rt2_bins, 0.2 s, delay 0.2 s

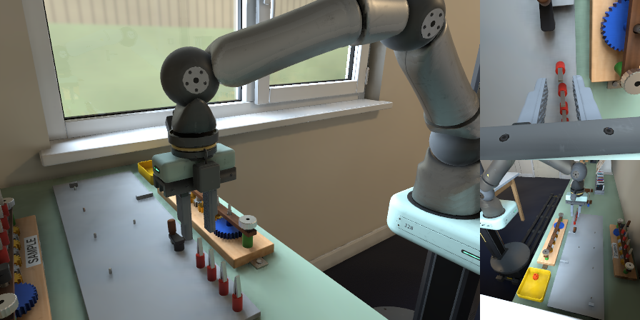R 673 -72 880, 0 0 -100, -100 -1 0, 28. Camera 863 333 1143, -52 -79 -33, -84 55 0

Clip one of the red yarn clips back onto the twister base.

0 128 128 111 128 128 128 190
